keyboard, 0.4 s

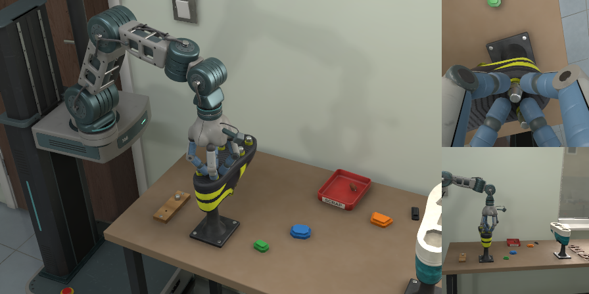R -68 929 1288, 0 100 0, -100 0 3, 22, tips 0 -21 157, 21 0 157, 0 21 157, -21 0 157. Base. Camera 1157, -3 56 83, 100 5 0

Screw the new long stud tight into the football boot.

> q51
